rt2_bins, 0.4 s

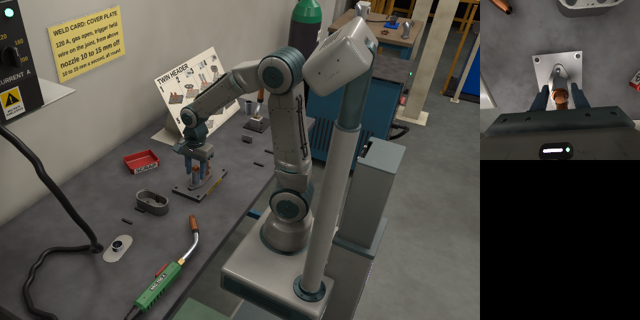R 409 -16 62, 0 0 -100, 100 2 0, 44. Base. Camera -210 876 892, 37 -73 -58, -87 -48 5

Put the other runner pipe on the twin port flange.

0 128 128 136 128 128 128 152 128 128 128
